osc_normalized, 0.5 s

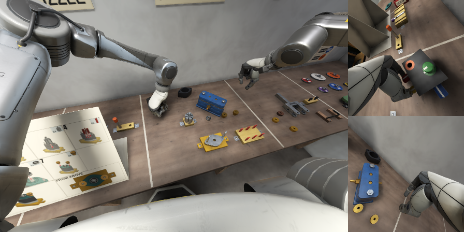R 533 -416 1018, 2 -15 -99, 99 14 0, 13, tips 15 30 134, 17 72 135, 7 47 80, -11 43 71. L 537 -13 886, 8 -31 -95, 47 -83 31, 15, tips 15 -29 134, 16 -73 136, 7 -47 80, -11 -43 71. Base. Head -9 52. Camera 129 -15 1365, 61 -9 -79, -15 -99 0

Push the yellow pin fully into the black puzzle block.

[0.000, 0.000, 0.000, 0.000, 0.000, 0.000, 0.76, 0.000, 0.000, 0.000, 0.000, 0.000, 0.000, 0.000, 0.000, 0.000, 0.000, 0.000, 0.000, 0.041, 0.020, 0.002, 0.000, 0.000, 0.000, 0.73, 0.000, 0.000, 0.000, 0.000, 0.000, 0.000, 0.000, 0.000, 0.000, 0.000, 0.000, 0.000, 0.000, 0.000, 0.000, 0.000, 0.000]
